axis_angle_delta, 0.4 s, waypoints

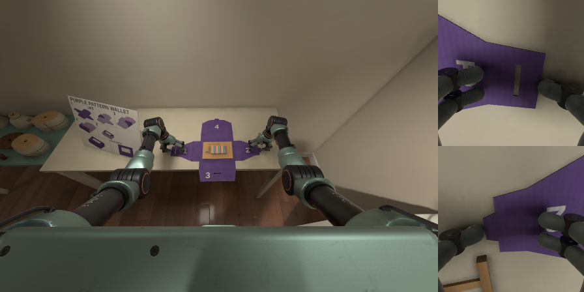R 589 -231 11, 0 19 -98, -1 98 19, 54, tips 0 -36 134, 12 35 135, -12 35 135. L 581 260 11, 0 -19 -98, -2 98 -19, 54, tips 0 36 134, 12 -35 135, -12 -35 135. Base. Head 0 57. Camera 124 0 765, 54 0 -84, 0 -100 0

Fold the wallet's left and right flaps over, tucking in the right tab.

right position: -0.1 0.7 -0.1; rotation: 0.91 0.32 0.28 0.3; gripper: 5.5; thumb: 0.0 0.0 0.1; index: 0.0 0.0 0.0; middle: 0.0 0.0 0.0
left position: 0.0 -0.6 0.0; rotation: -0.99 -0.05 -0.12 0.1; gripper: 5.4; thumb: 0.0 -0.1 0.0; index: 0.0 0.0 0.0; middle: 0.0 0.0 0.0
base: 0.0 0.0 0.0
